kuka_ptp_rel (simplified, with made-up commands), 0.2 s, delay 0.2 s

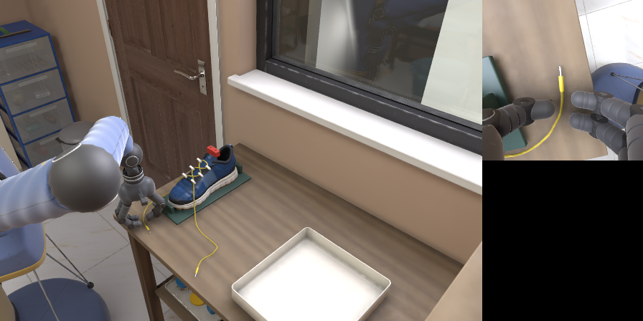R joints 139 46 -126 143 -66 20 0, 484 -232 13, 0 0 -100, -100 -2 0, 18, tips 0 -21 159, 15 20 160, -15 19 161. Torso joints 399. Base. Camera 374 -1256 961, 33 74 -59, 91 -42 -2

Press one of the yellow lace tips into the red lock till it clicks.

PTP_REL {A1 -0.25, A2 -0.03, A3 -0.03, A4 0.25, A5 0.00, A6 -0.80, A7 0.74}
